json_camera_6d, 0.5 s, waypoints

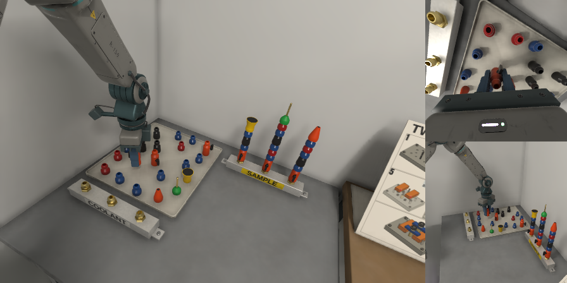R -222 50 654, -13 79 60, -11 -61 78, 24. Base. Camera 1335, 14 -79 -60
{"arm": {"position": [-0.222, 0.050, 0.654], "rotation": [-0.985, -0.035, -0.170, -0.113, -0.614, 0.781], "gripper": 0.024}, "base": [0.000, 0.000, 0.000]}

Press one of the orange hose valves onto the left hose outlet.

{"arm": {"position": [-0.264, 0.053, 0.598], "rotation": [-0.582, 0.422, -0.695, -0.802, -0.439, 0.405], "gripper": 0.000}, "base": [0.000, 0.000, 0.000]}
